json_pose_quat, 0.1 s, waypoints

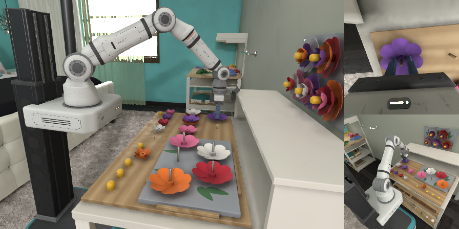R 710 254 792, 0 0 -100, -3 -100 0, 27. Base. Camera 647 -823 1148, -16 94 -32, 99 17 1
{"arm": {"position": [0.710, 0.254, 0.792], "rotation": [0.000, -1.000, 0.015, 0.002], "gripper": 0.027}, "base": [0.000, 0.000, 0.000]}

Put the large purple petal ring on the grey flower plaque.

{"arm": {"position": [0.710, 0.254, 0.793], "rotation": [0.000, -1.000, 0.014, 0.003]}}
